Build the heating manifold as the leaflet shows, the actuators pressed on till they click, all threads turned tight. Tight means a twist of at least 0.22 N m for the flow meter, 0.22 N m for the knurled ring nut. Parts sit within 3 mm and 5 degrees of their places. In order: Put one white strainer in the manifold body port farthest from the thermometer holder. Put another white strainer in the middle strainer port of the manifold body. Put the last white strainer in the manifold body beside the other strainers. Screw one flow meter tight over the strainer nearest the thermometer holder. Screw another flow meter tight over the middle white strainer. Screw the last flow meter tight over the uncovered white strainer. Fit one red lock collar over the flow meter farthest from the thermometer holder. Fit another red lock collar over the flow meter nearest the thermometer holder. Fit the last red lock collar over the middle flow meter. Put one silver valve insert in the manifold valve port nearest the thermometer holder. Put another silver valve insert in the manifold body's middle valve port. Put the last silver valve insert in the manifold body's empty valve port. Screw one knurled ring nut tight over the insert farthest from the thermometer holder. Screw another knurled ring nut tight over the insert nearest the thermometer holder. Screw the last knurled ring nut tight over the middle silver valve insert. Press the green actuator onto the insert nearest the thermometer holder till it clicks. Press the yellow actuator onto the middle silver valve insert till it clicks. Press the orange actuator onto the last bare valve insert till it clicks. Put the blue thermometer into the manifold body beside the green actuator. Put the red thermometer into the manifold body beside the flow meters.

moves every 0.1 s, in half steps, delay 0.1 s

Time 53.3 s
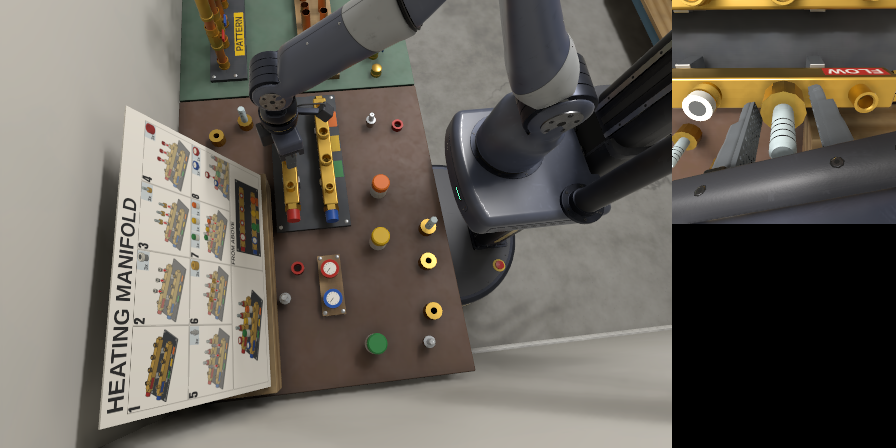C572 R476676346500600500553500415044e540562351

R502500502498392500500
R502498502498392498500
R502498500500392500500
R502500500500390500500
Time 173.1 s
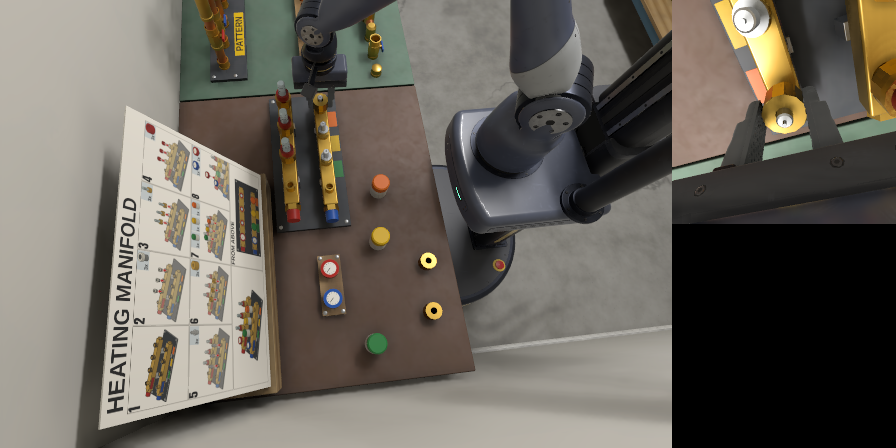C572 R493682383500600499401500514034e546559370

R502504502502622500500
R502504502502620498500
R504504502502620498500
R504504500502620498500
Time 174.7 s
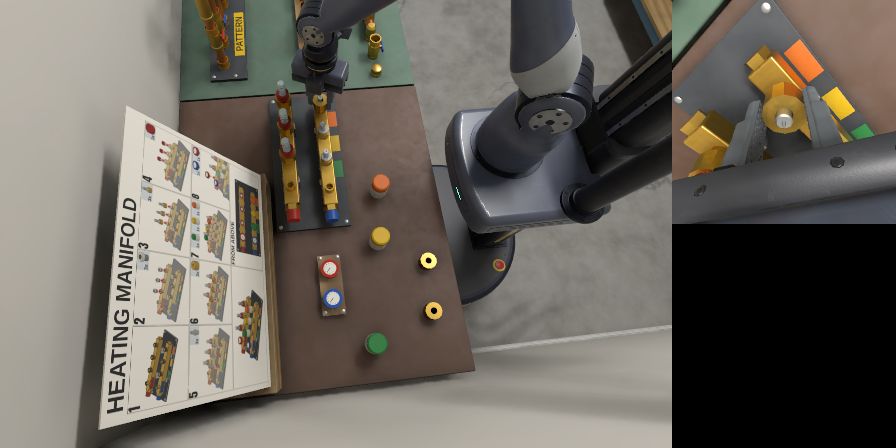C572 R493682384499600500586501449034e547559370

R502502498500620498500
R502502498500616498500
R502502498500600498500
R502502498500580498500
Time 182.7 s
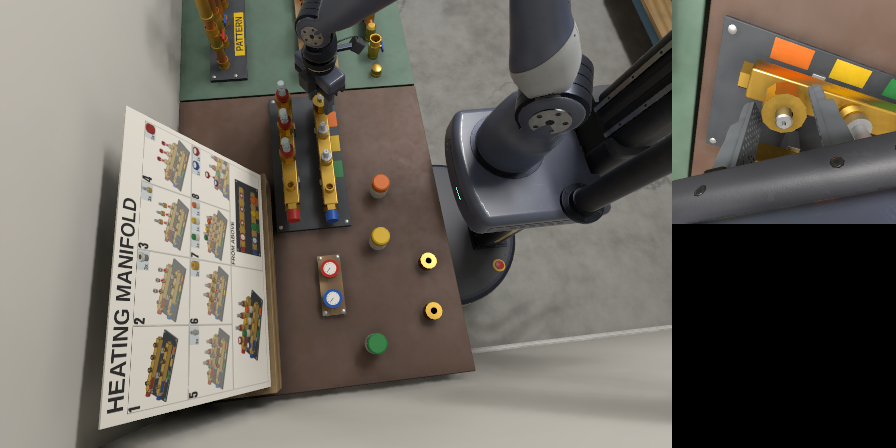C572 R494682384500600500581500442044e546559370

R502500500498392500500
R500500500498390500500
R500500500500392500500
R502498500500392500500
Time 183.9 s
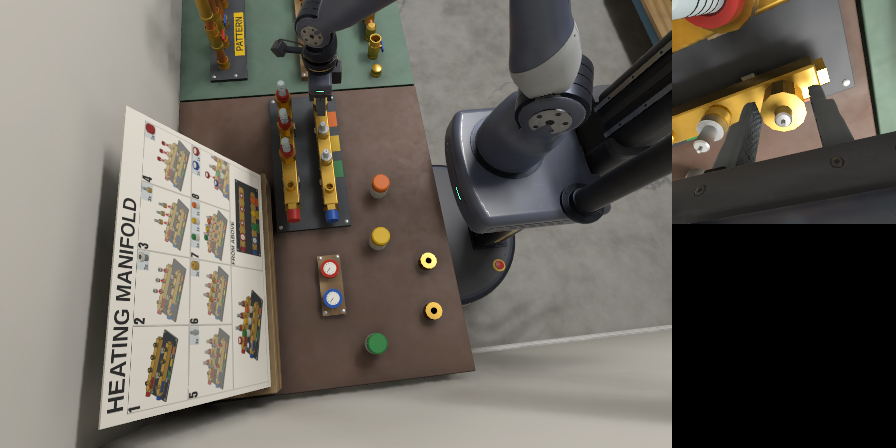C572 R494682384500600500476500597044e546559370

R500500500500392500500
R502500500498390500500
R502498500498390500500
R502498502500396500500
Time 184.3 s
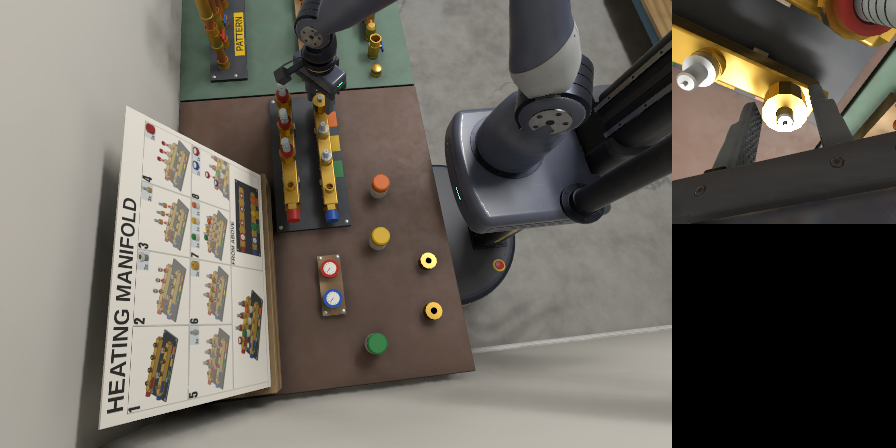C572 R494682383500600500413500550044e546559370

R502500500500410500500
R502500500500430500482
R500498500500460500500
R500498500500484500500
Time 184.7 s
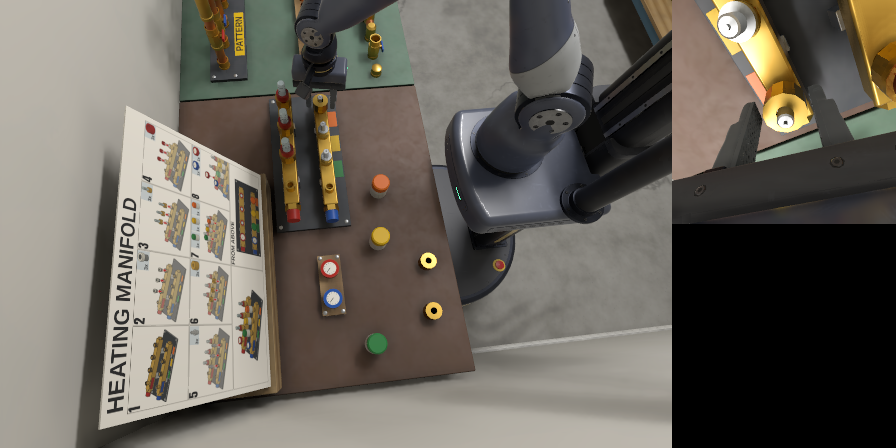C572 R493682384500600500400500500036e546559369

hold
hold
hold
R502500500500508500491
R502500500500546500500
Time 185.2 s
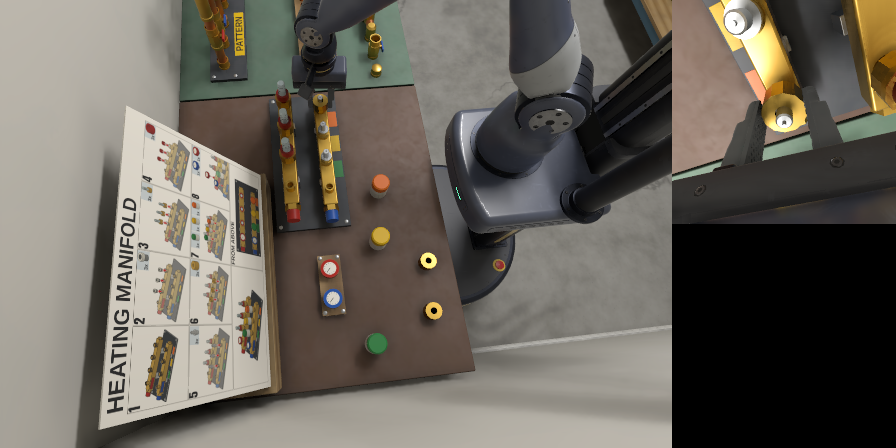C572 R493682384500600500400500499034e546559369

R502500500500586500500
R502500500500606500500
R502500500500610500500
R502500500502612500500
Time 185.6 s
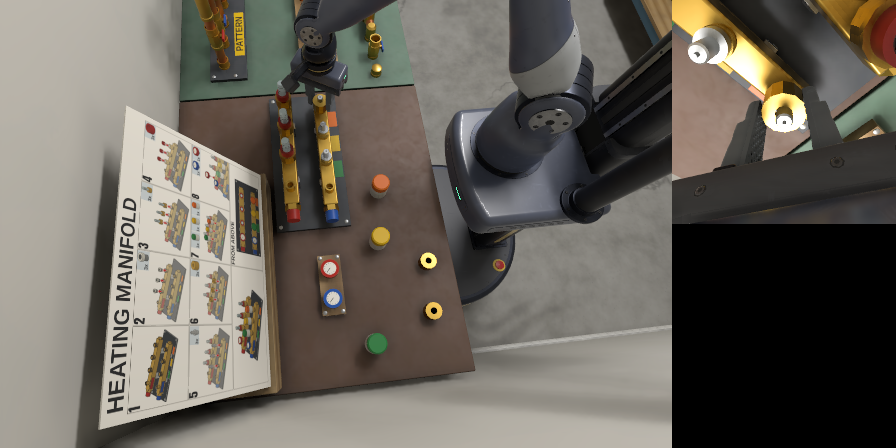C572 R493682384500600500418500558034e546559370

R502500500502608500500
R502500500502608500500
R502500500502608500500
R502500500502610500500
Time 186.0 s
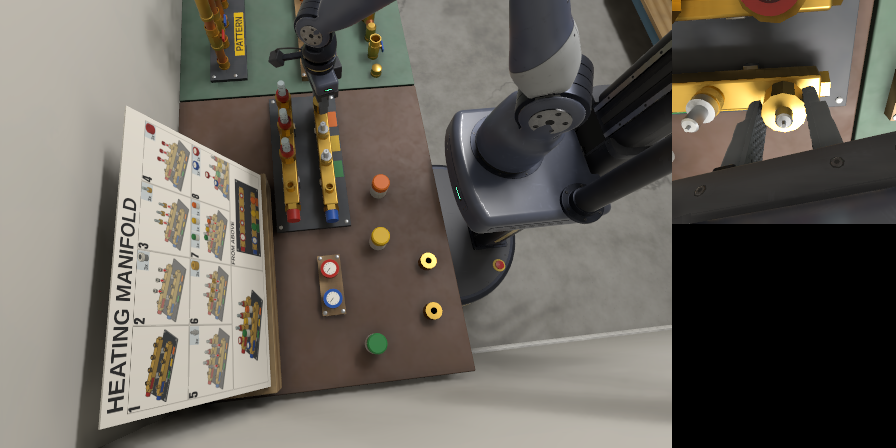C572 R493682384500600499486501599034e546559370

R502500500502610500500
R502500500502610498500
R502500500502608498500
R502500500502610498500
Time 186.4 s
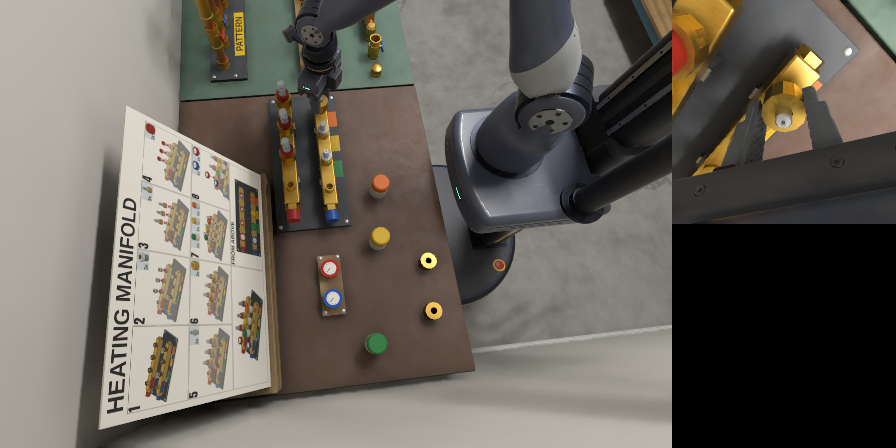C572 R493682384499600499562501578034e546559370

R502500500502610498500
R502500500502608498500
R502500500502610496500
R502500500502610496500
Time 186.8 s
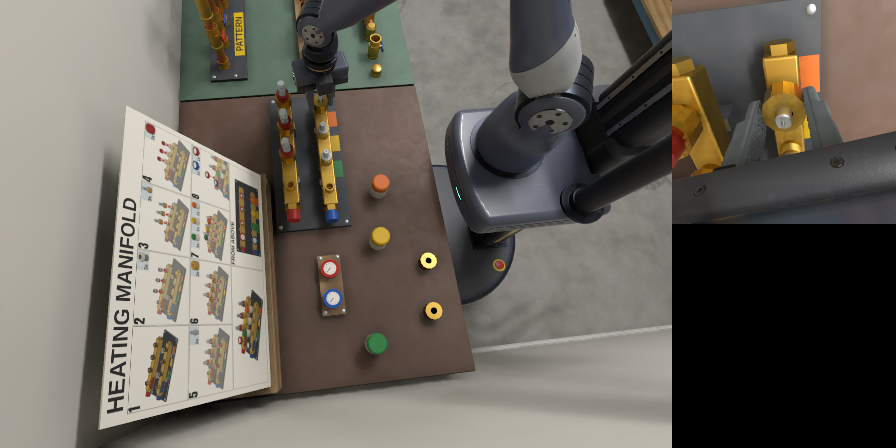C572 R493682384499600499600501509034e546559370

R502500500502610496500
R502500500500610498500
R502500500500610498500
R502500500500610498500
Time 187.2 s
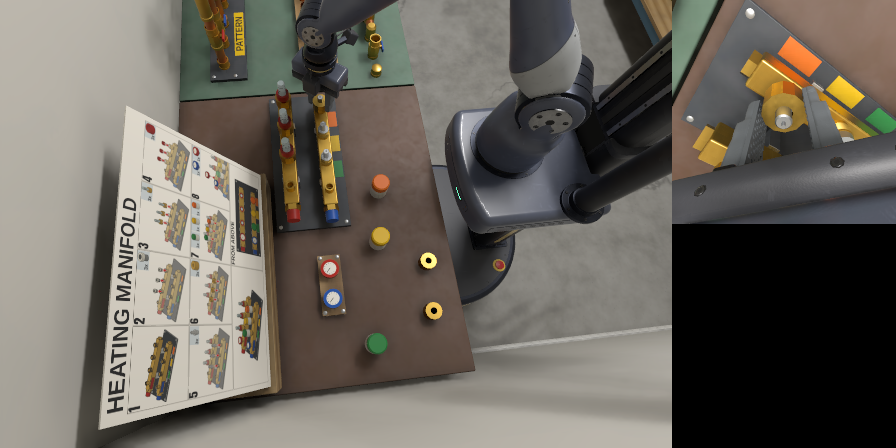C572 R493682384499600500575501434034e546559370

R502500500500606498500
R502500500500590498500
R502500500500572498500
R502500500500540500500
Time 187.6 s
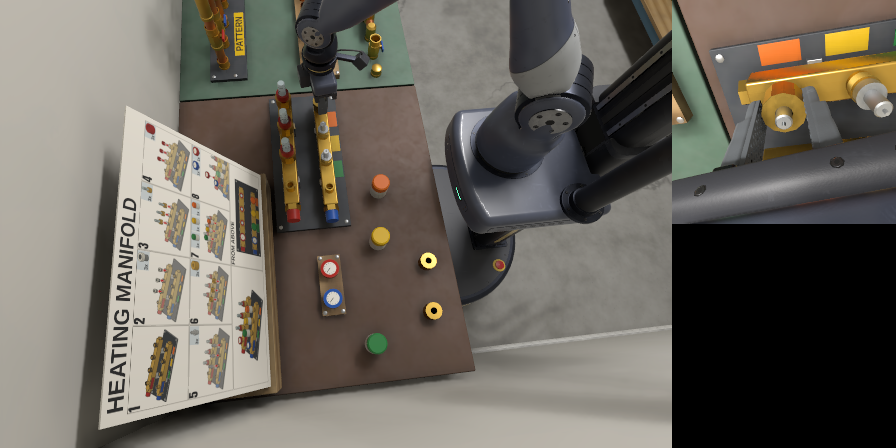C572 R493682384499600500512500401034e546559370

hold
hold
R502500500500500500510
hold
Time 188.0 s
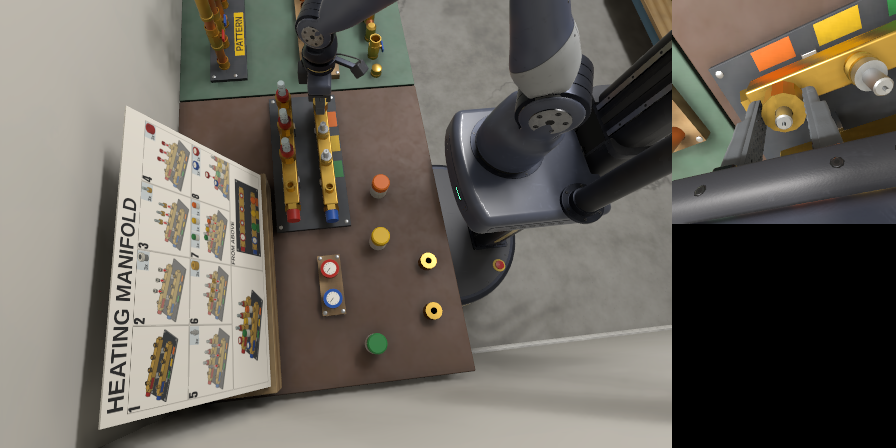C572 R493682384499600500500500400035e546559370

hold
hold
R502498500500492500500
R502498500500454500500
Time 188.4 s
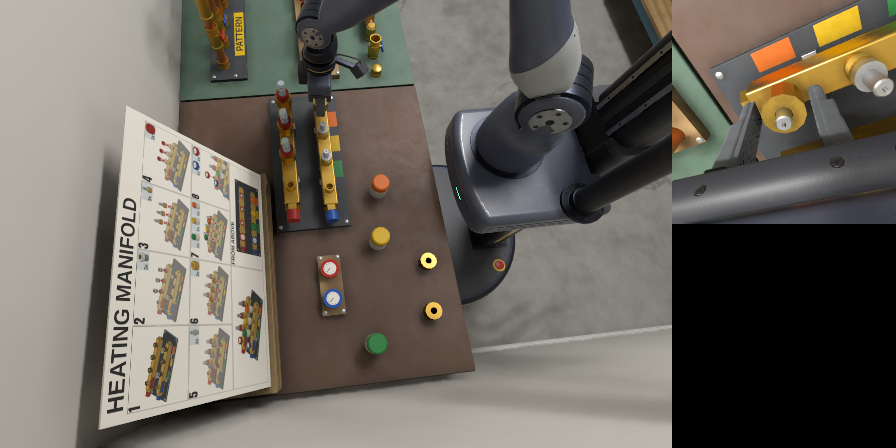C572 R494682384500600500501500400044e546559370

R500498500500414500500
R500498500498394500500
R502500500498392500500
R502500502500392500500
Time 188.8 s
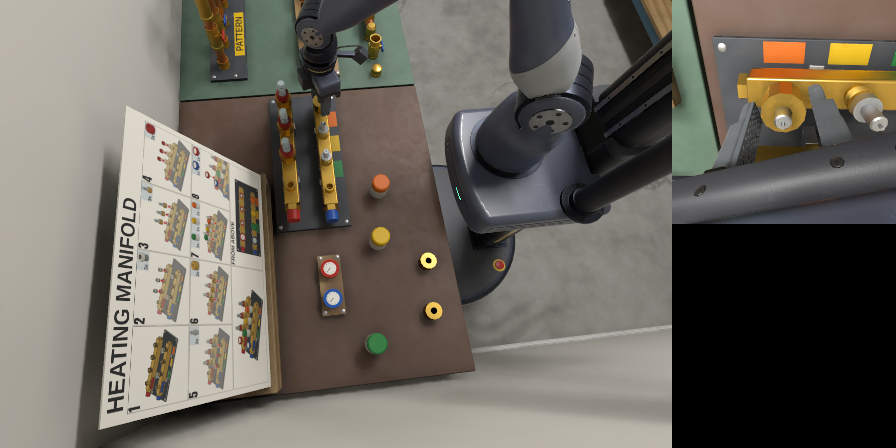C572 R493682383500600500559500420044e546559370

R502500500500392500500
R500498500498390500500
R500498500498392500500
R502500502500390500500
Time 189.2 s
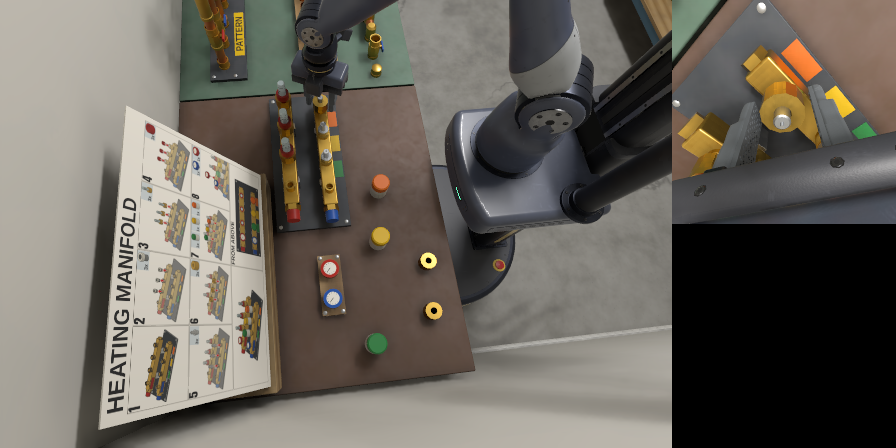C572 R493682384500600499599500487044e546559370

R502500500500390500500
R502498500498390500500
R500498500498392500500
R500500500500390500500
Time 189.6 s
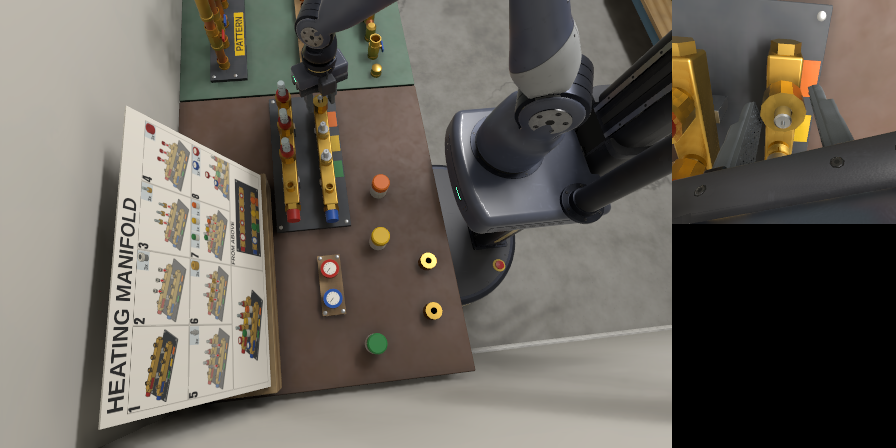C572 R494682384500600500578500563044e546559370

R502500500500392500500
R502498500498392500500
R502498502498390500500
R500500500500392500500
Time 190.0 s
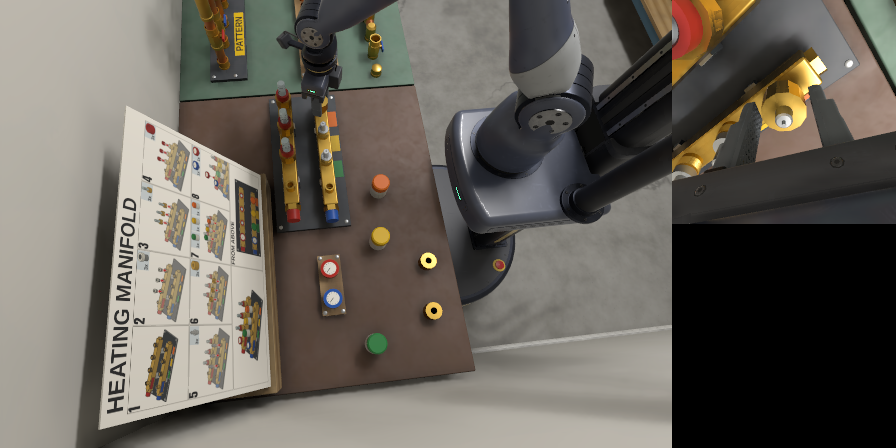C572 R494682383500600500507500600044e546559370

R500500500500390500500
R502498500498392500500
R502498502498394500500
R502500500500390502500
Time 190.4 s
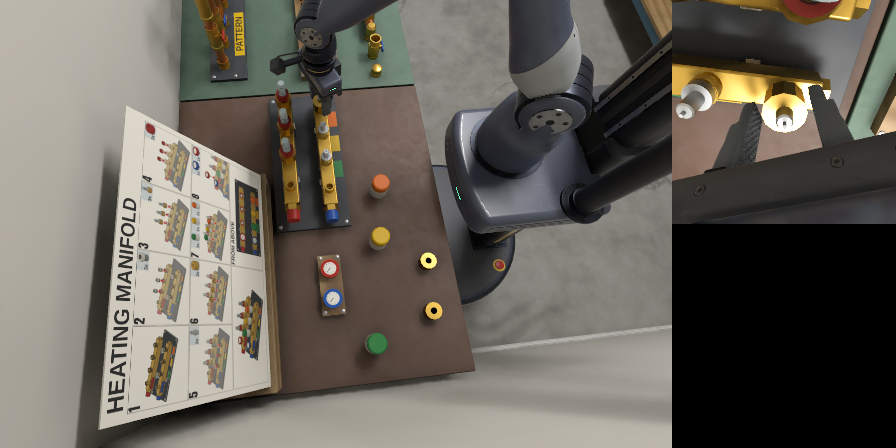C572 R494682384501600500432501574044e546559370

R500500500500396502500
R502498500500408500500
R502498500500428500482
R502500500500458500500
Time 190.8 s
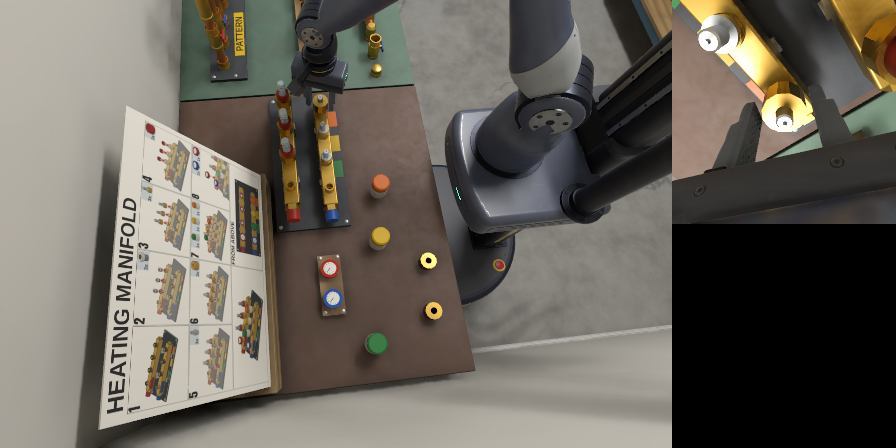C572 R494682384500600500401500511044e546559370

hold
hold
R502500500500508500500
R502500500500546500500
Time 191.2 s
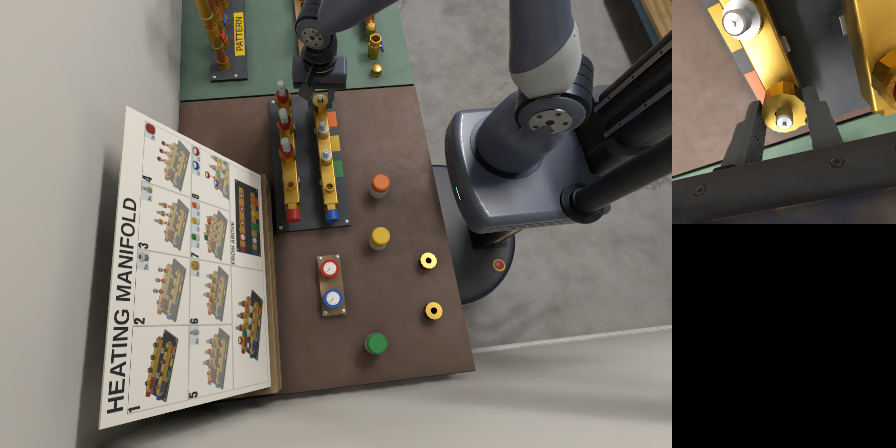C572 R493682384500600500400500500035e546559369

R502500500500586500500
R502500500500606500500
R502500500500606500500
R502500500500608500500
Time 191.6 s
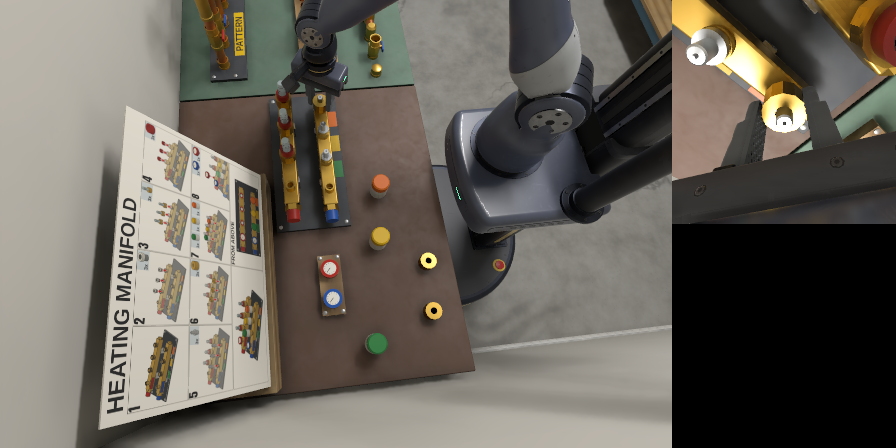C572 R493682384500600500419500558034e546559370

R502500500500608500500
R502500500502608500500
R502500500502610500500
R502500500502610498500
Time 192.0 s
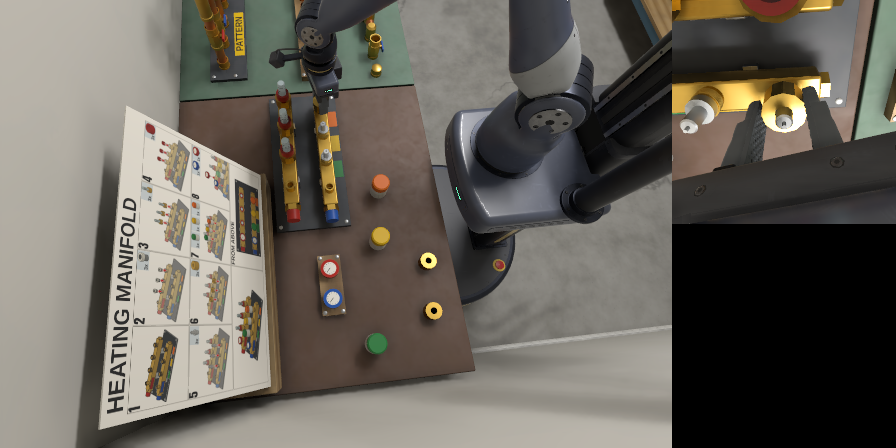C572 R493682384500600500486500599034e546559370

R502500500502606498500
R502500500502608500500
R502500500502608500500
R502500500502610498500
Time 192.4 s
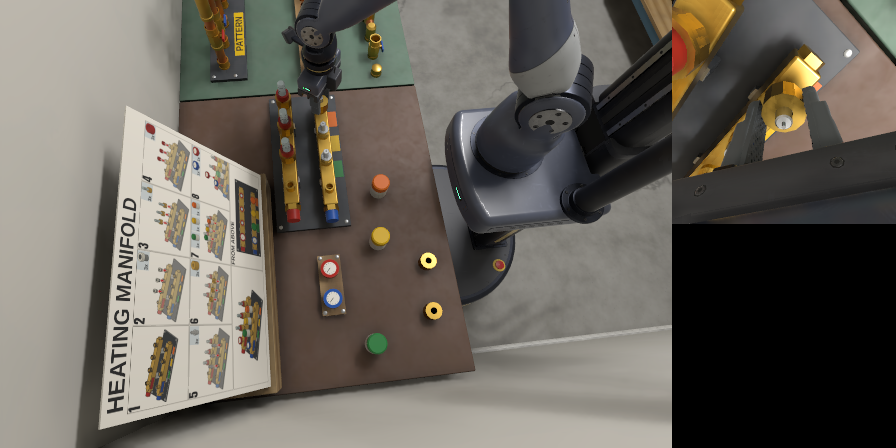C572 R493682384500600499561501579034e546559370

R502500500502608498500
R502500500502610498500
R502500500502610498500
R502500500502610498500
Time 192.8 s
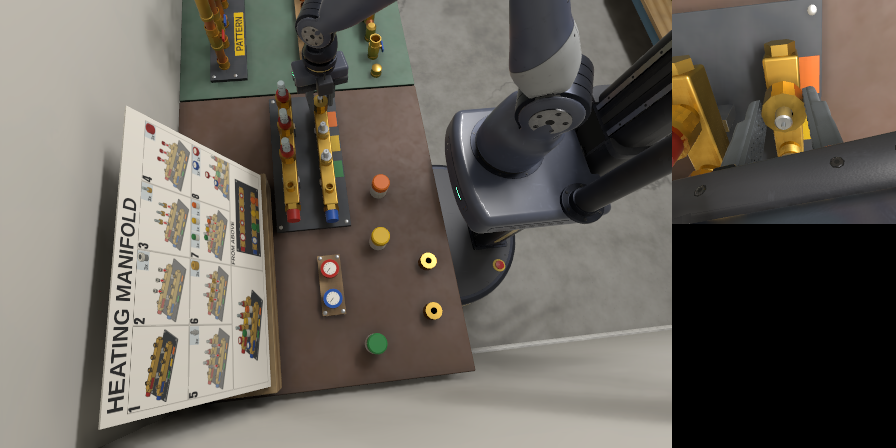C572 R493682384499600499599501511034e546559370

R502500500502608498500
R502500500500598498500
R502500500500586498500
R502500500500566498500
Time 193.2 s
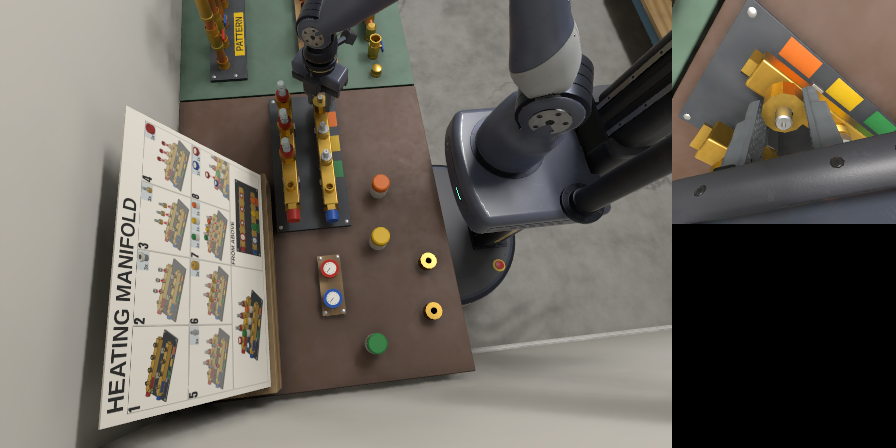C572 R493683384499600500580501440034e546559370

R502500500500548498500
R502500500500528498500
hold
hold
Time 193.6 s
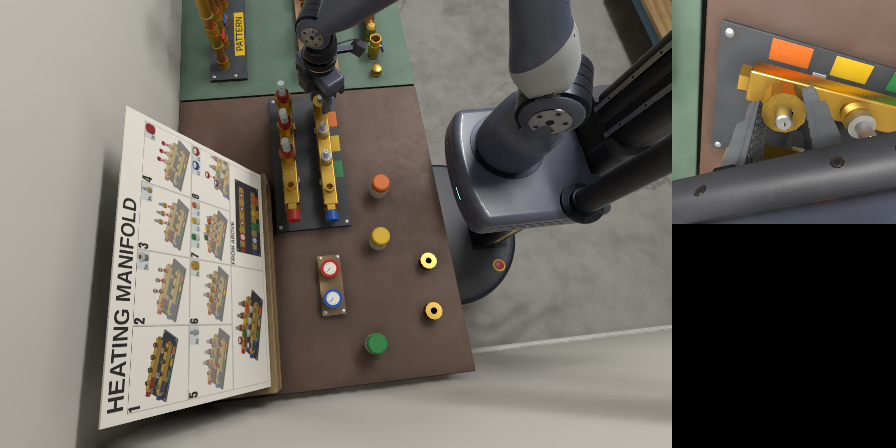C572 R493683384500600500561500421035e546559370

R502500500500506500513
hold
hold
hold
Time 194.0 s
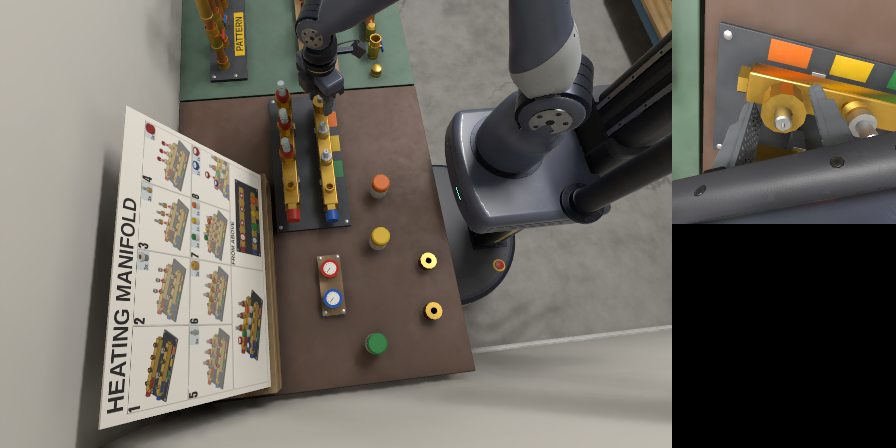C572 R494683384500600500559500420048e546559370

hold
hold
R502482500
R504462498
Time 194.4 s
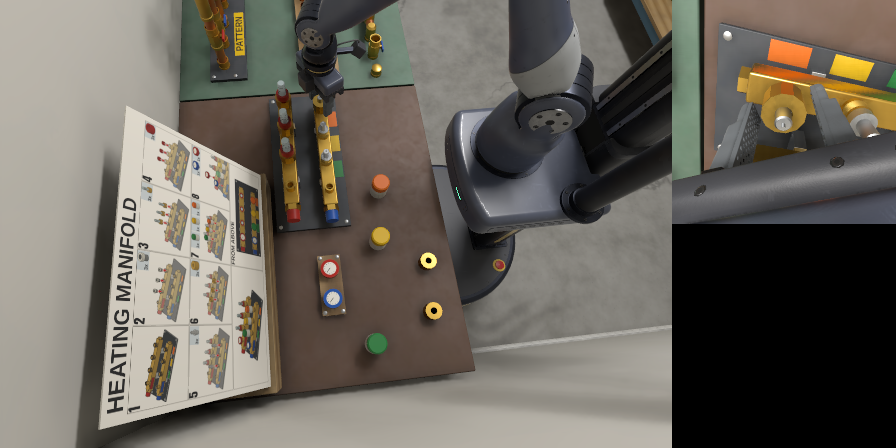C572 R494681384500600500559500419048e547559369

R509442488500492500500
R520432469500482500500
R541448440500464500500
R560472415498444500500
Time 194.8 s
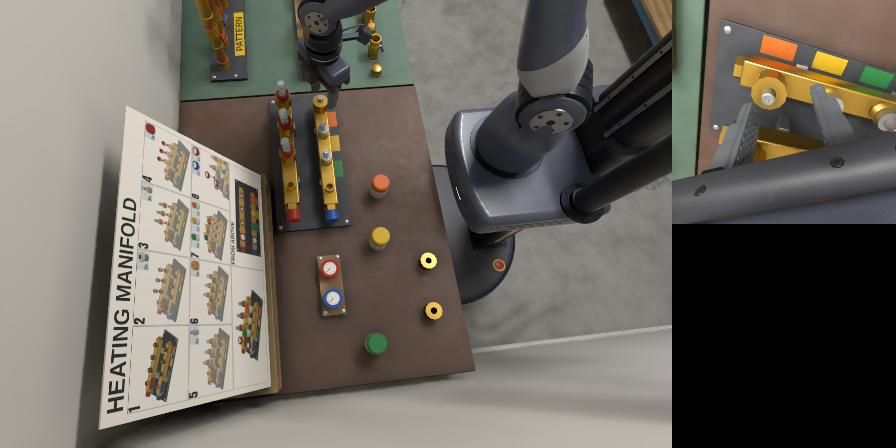C572 R498669376500600500570500429048e557551364

R567494402498430500500
R569504398500420500500
R567510402500414500500
R563512409498410498507
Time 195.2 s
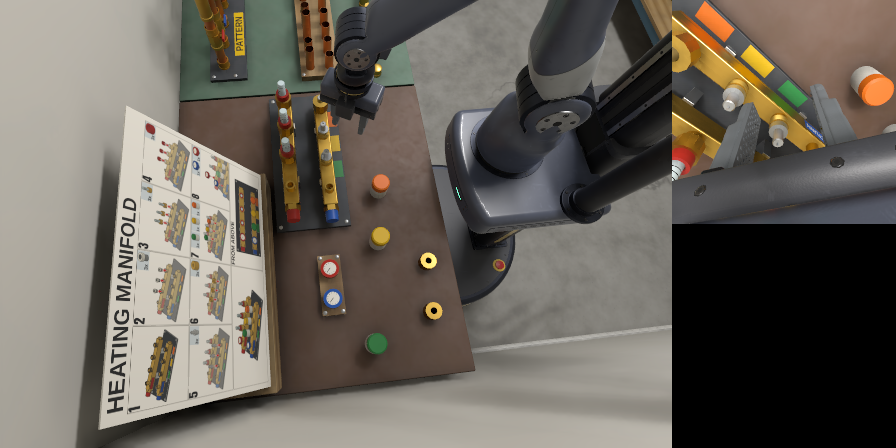C572 R513669355499600501598501478048e567546355

R562514411498410498500
R560514413498410500500
R558516415498410500500
R558516415498410498500
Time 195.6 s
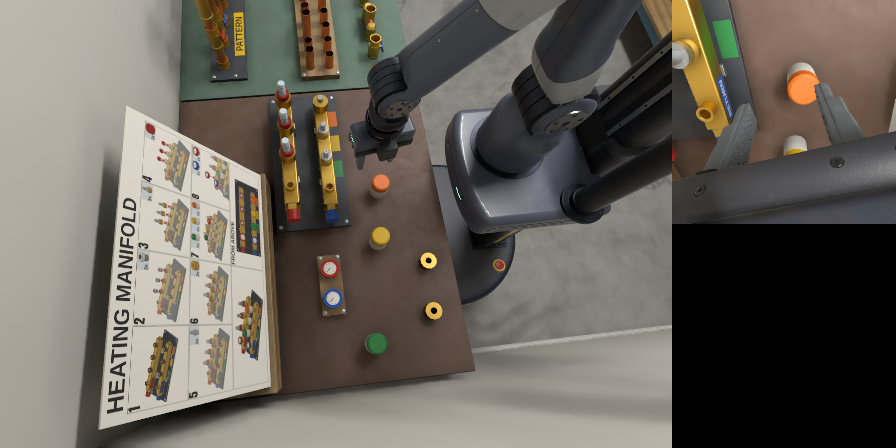C572 R526673336500600500590500544055e573545348

R560516411498410498500
R560518411498412500500
R563522405498410500500
R563524403498414498500
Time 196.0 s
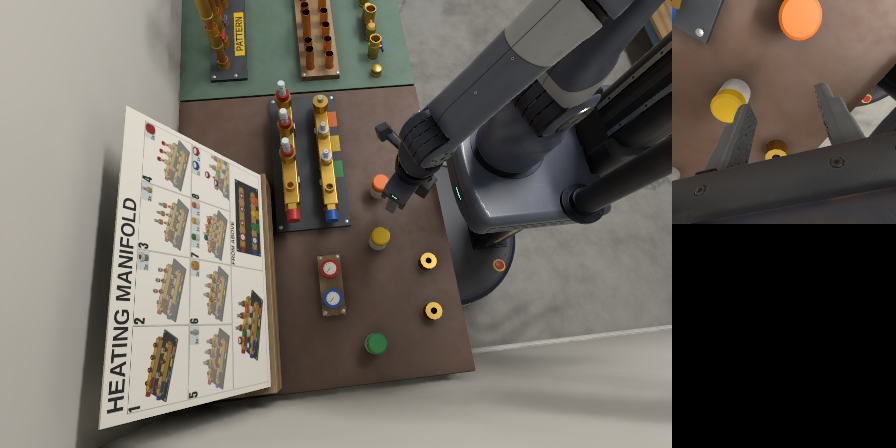C572 R539677317499600500544500590055e575545340

R567528400500420498500
R561534407498434500500
R552544423498452500500
R537548442498470498500
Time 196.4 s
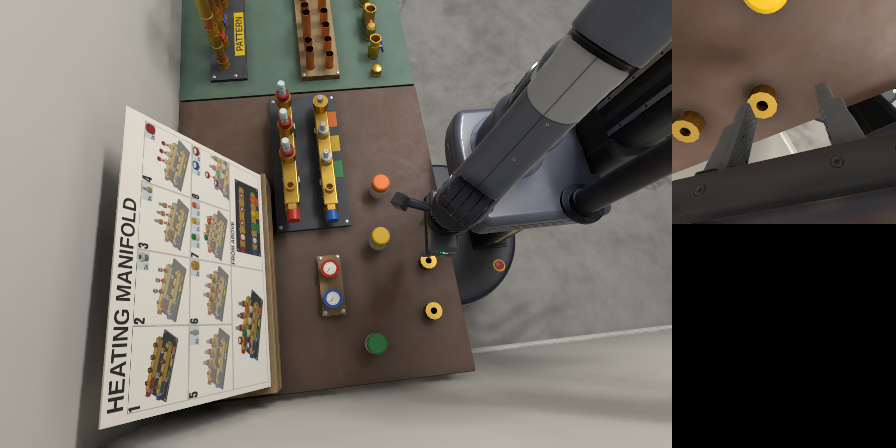C572 R552684297499600501495499600055e575549325

R520542467498486498500
R509532486
R502516498
hold
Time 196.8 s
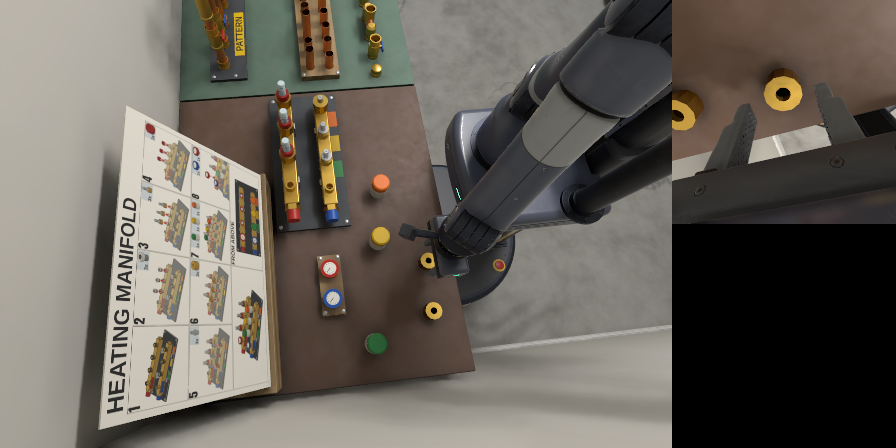C572 R555691293500600500489500599055e572553317

hold
hold
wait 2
R498500502
hold
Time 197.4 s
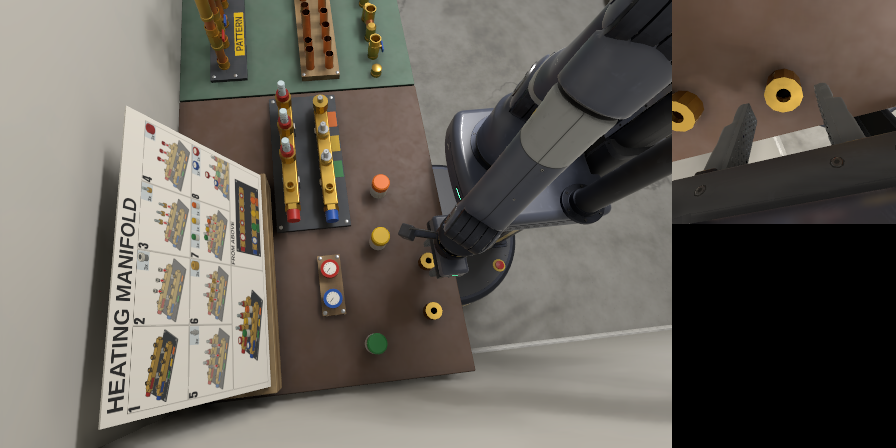C572 R555691293500600500489500599055e572553317

hold
hold
R500518502500506500500
R500534502500510500500
R500534500500508500500
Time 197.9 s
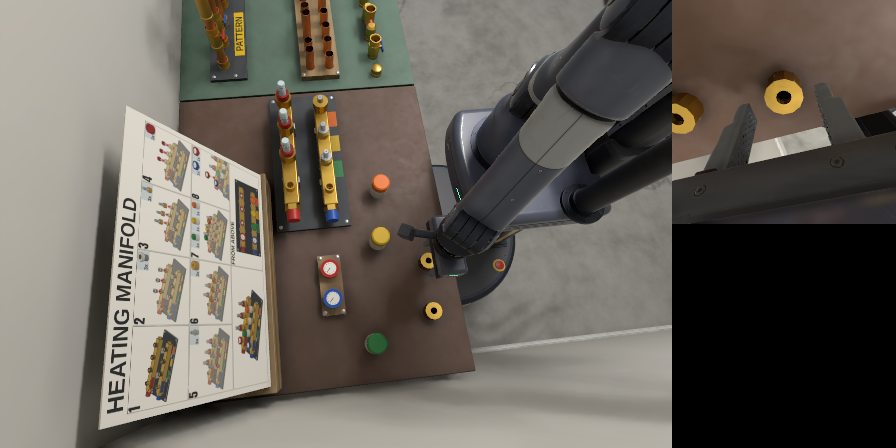C572 R555694293500600500492500600055e569556314

R500522500500504500471
R502514502
R502506502
R500502502
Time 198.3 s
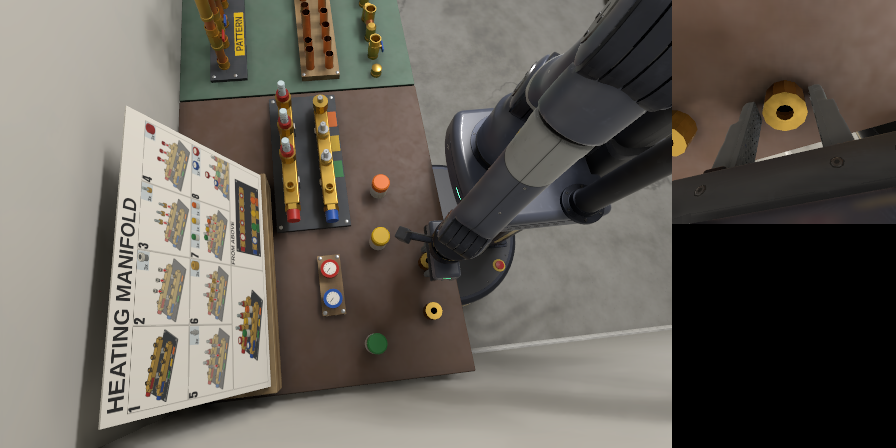C572 R555698292500600500495500600036e567558311

hold
hold
R500484502
R498460504500496500500
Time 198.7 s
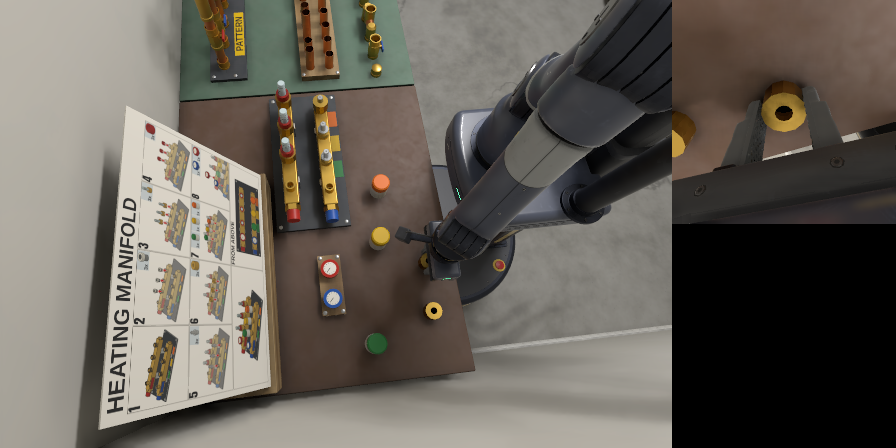C572 R555698292500600500495500600034e568558312

R491428512500478500500
R477406525500456500500
R456414546500432500500
R437436563500414500500
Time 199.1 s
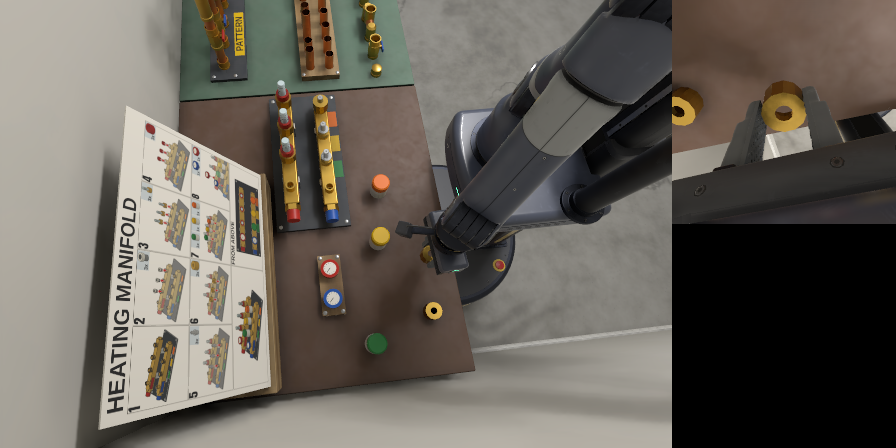C572 R551682296500600500472500596034e576548329

R431460568500410500500
R431472568500406500500
R433478565502406500500
R435482565502406502500
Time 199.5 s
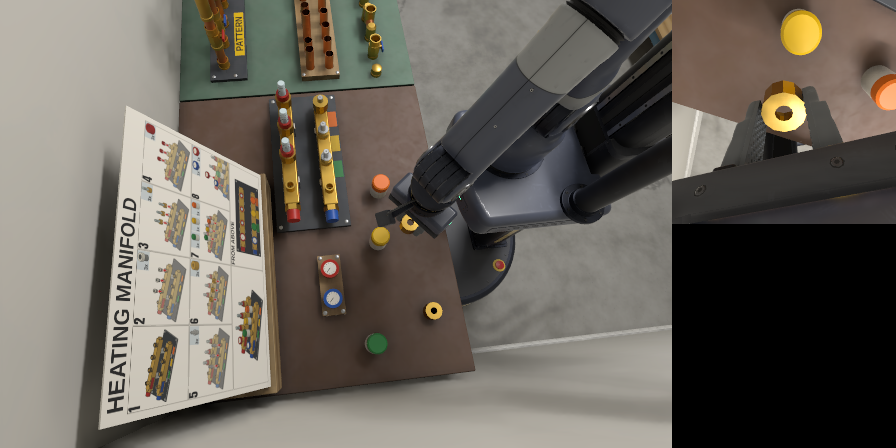C572 R537674310500600499417501556034e575545339

R435484565500406502500
R435486565500406500500
R433488565500406500500
R429488570500406500500
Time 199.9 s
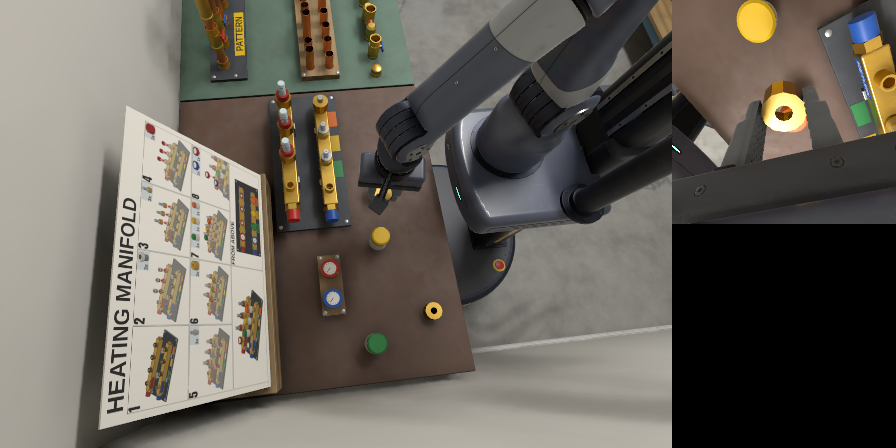C572 R523670324500600499400500491034e571546345

R422488576500406502500
R420490580502412502500
R426496576502430500500
R435502565500450500500
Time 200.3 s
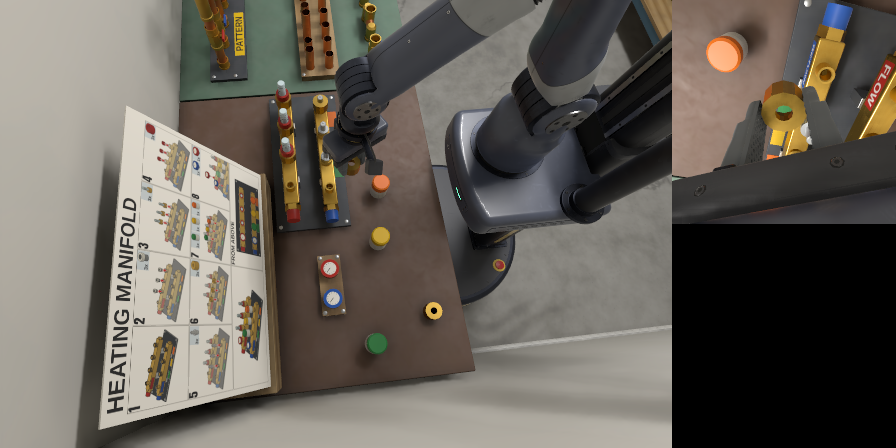C572 R506668340500600500428500431034e562548350

R454508544500474502500
R475512525
R491508510
hold
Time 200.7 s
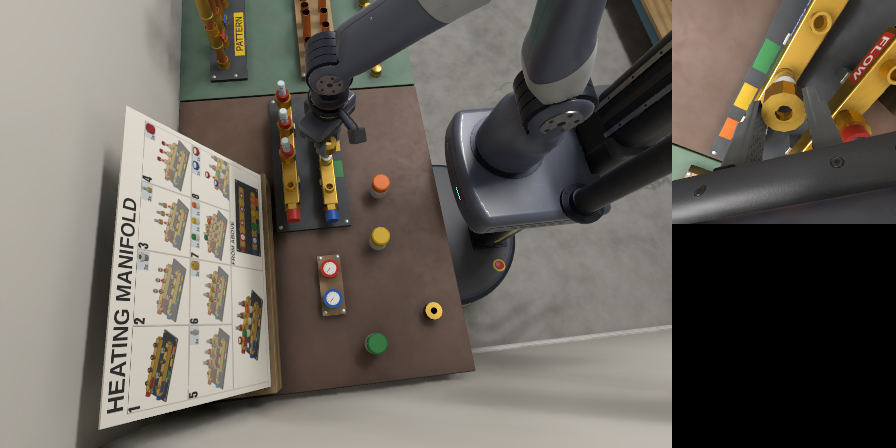C572 R498669349500600500440500420034e557551353

R500500500
hold
hold
hold
R502516500
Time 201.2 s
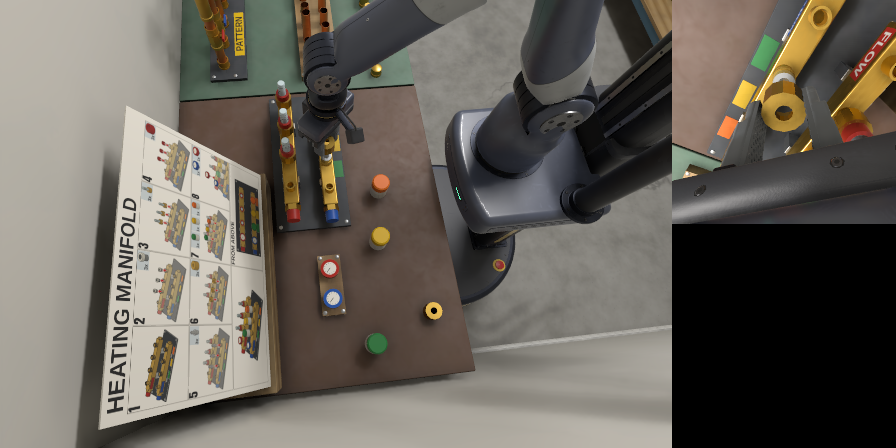C572 R497670349499600500440500420034e557551353

R502530500
R502532500
R502524500
R502526502
